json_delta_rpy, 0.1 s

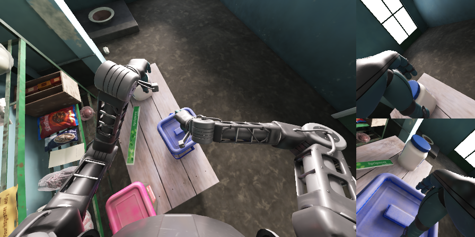R 404 -16 734, 0 -1 -100, 86 51 0, 96, tips 15 -12 123, 21 106 124, 4 106 125, -13 104 122. L 542 128 909, 21 0 -98, -98 0 -21, 74, tips 15 -2 124, 21 -91 126, 4 -91 125, -13 -92 122. Base. Head 0 69. Camera 216 0 1311, 36 0 -93, 0 -100 0

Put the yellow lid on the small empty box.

{"right": {"position": {"x": 2.1, "y": -1.0, "z": 3.0}, "rotation": {"roll": 0.0, "pitch": -0.5, "yaw": -0.5}, "grip": 0.93, "thumb": {"thumb_x": -0.1, "thumb_y": 10.8, "thumb_z": 0.8}, "index": {"index_x": 0.1, "index_y": -11.0, "index_z": 0.8}, "middle": {"middle_x": -0.6, "middle_y": -11.5, "middle_z": -0.4}, "ring": {"ring_x": -0.2, "ring_y": -12.8, "ring_z": 0.2}}, "left": {"position": {"x": 0.0, "y": -1.0, "z": 1.0}, "grip": 0.61, "thumb": {"thumb_x": -0.4, "thumb_y": -12.7, "thumb_z": -0.8}, "index": {"index_x": 0.0, "index_y": 11.2, "index_z": 0.0}, "middle": {"middle_x": -0.1, "middle_y": 12.4, "middle_z": -0.7}, "ring": {"ring_x": 0.0, "ring_y": 12.2, "ring_z": 0.0}}}
